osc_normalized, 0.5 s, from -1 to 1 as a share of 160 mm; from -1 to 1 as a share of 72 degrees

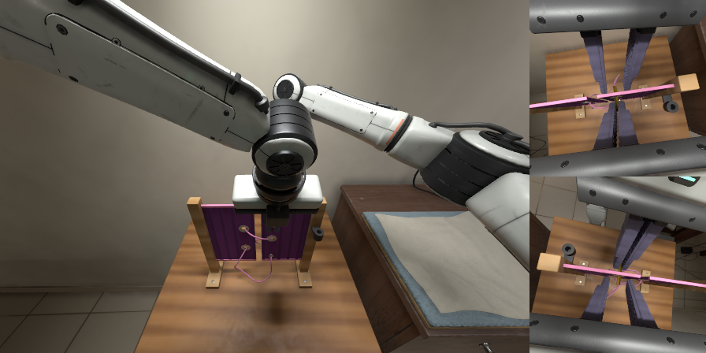R 463 -19 1062, -33 14 -93, 0 99 14, 32. L 416 -18 1057, 34 0 -94, 1 -100 0, 5. Base. Head 0 35. Camera 158 0 1374, 81 0 -58, 0 -100 0

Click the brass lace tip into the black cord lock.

[0.102, -0.043, 0.298, 0.000, 0.015, -0.103, 0.50, -0.231, 0.010, 0.059, -0.004, -0.005, -0.017, 0.99, 0.000, 0.000, 0.000, 0.000, 0.000]
